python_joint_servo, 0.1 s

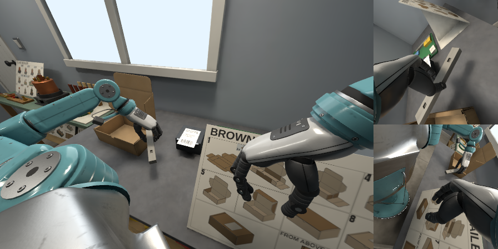R joints 111 3 -64 98 110 -93 1, 337 62 1037, -7 -28 -96, -25 93 -26, 40, tips 15 20 125, 21 74 126, 4 75 125. L joints 118 128 -89 130 110 -74 -46, 298 456 910, 7 12 -99, -70 71 4, 16, tips 22 -31 124, 15 -64 125, 4 -61 124. Torso joints 181. Base. Head 51 35. Camera 179 69 1250, 51 64 -58, 78 -62 0
right.servo_j([1.946, 0.048, -1.121, 1.719, 1.922, -1.616, 0.011])
right.gripper.move(0.040)
right.move_thumb(0.015, 0.020, 0.125)
right.move_index(0.021, 0.074, 0.126)
right.move_middle(0.004, 0.075, 0.125)
left.servo_j([2.061, 2.228, -1.555, 2.260, 1.919, -1.296, -0.807])
left.gripper.move(0.016)
left.move_thumb(0.022, -0.031, 0.124)
left.move_index(0.015, -0.064, 0.125)
left.move_middle(0.004, -0.061, 0.124)
torso.move(0.181)
base.move(0.000, 0.000, 0.000)
head.move(0.898, 0.618)

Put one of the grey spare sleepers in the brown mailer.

right.servo_j([1.948, 0.047, -1.120, 1.717, 1.923, -1.618, 0.010])
right.move_index(0.021, 0.075, 0.126)
left.servo_j([2.024, 2.322, -1.518, 2.323, 1.804, -1.223, -0.570])
left.gripper.move(0.001)
left.move_thumb(0.018, -0.066, 0.107)
left.move_index(0.020, -0.038, 0.115)
left.move_middle(0.005, -0.053, 0.121)
torso.move(0.180)
head.move(0.895, 0.618)
